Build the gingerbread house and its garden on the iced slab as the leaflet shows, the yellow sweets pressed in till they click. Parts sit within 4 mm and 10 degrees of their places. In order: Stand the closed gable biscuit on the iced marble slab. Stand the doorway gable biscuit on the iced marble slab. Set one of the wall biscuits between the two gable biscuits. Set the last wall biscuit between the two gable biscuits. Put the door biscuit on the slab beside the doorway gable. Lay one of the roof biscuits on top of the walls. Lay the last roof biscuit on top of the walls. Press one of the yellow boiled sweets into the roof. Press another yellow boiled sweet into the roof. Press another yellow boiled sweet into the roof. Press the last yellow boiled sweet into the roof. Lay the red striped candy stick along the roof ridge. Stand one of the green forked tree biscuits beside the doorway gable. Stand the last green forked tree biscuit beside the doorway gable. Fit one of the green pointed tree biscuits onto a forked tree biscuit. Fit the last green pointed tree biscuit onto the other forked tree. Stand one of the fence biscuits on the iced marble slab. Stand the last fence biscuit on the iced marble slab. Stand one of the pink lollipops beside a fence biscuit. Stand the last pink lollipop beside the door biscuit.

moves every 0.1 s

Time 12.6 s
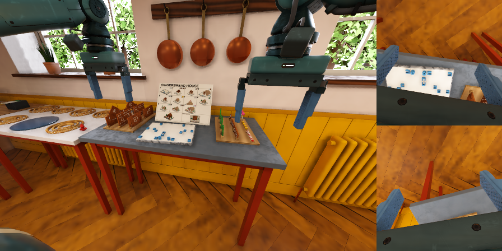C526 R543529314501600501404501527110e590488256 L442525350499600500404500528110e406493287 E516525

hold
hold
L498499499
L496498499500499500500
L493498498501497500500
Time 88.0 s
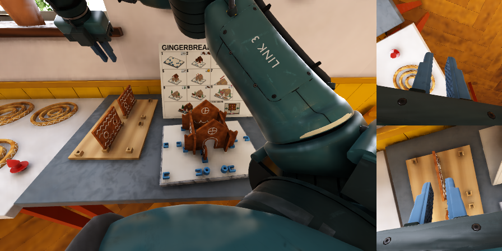C543 R433533365499586550600501501019e504495313 L375521244499600501440501420019e387501178 E468543

R495545502
R495546502
R496545502
R497538502
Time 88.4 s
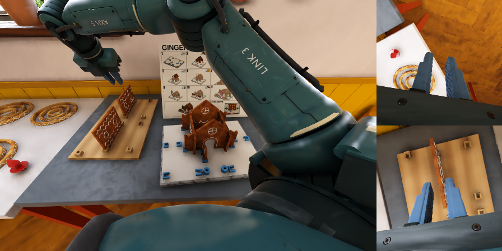C543 R431553365499586550600501501019e504501318 L375521244499600501440501420019e387501178 E468543

R498529501
R499516500
hold
hold
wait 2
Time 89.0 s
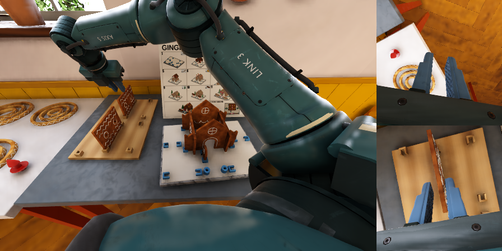C543 R431559366498586550600501501019e504504319 L375521244499600501440501420019e387501178 E468543

R499507504
R499515508
R499519510
R500518511500500500491
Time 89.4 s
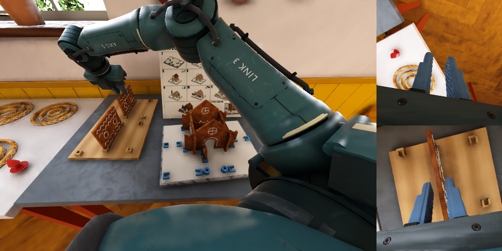C543 R430564369498587550600501501019e503507321 L375521244499600501440501420019e387501178 E468543

R500517510
R500514508
R500508504
hold
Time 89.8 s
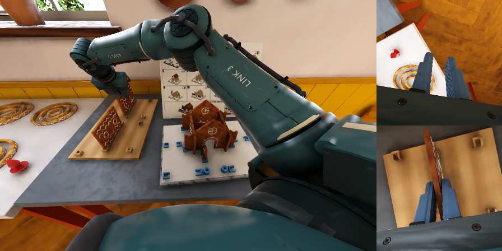C543 R430570372499587550600501501010e502511322 L375521244499600501440501420019e387501178 E468543

R500500501
hold
hold
hold
R500500499500500500497
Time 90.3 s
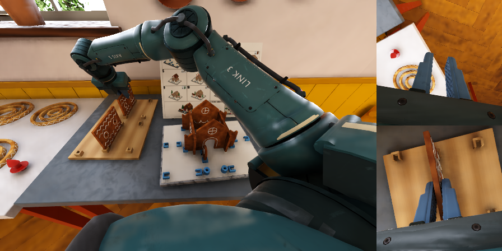C543 R430570372498587550600501501010e502512322 L375521244499600501440501420019e387501178 E468543

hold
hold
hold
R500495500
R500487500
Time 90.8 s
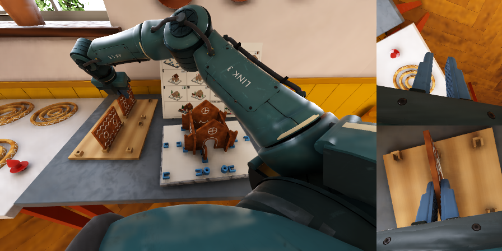C543 R430569372499587550600501501007e502511322 L375521244499600501440501420019e387501178 E468543

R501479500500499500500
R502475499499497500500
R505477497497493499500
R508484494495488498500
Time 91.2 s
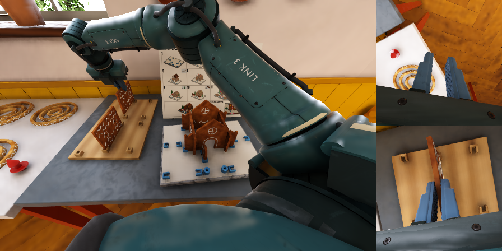C543 R431560371496588548600501507008e505507322 L375521244499600501440501420019e387501178 E468543

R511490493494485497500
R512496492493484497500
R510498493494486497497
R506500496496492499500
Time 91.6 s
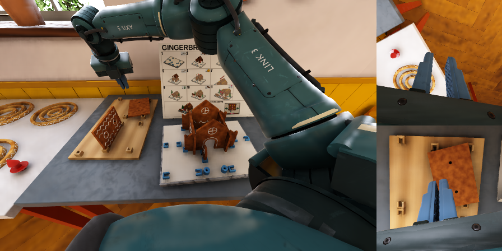C543 R436557368491592539596498529004e513504325 L375521244499600501440501420019e387501178 E468543

hold
hold
R511496498499498499524 L503506509500500500540
R525490495498495498500 L507513520501501499540e493503513
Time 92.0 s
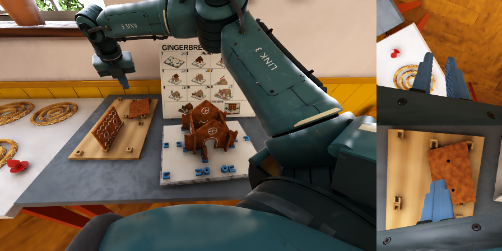C543 R438556367490593536595498532002e516503327 L376522246500600502440501420019e388500179 E468543

R537485494497492498500 L512519531501502498540e489507521
R544483492496490497500 L514524538501501498540e488508526
R549482491495490497500 L515525541501501498540
R550481490495490496500 L515526542502502498540
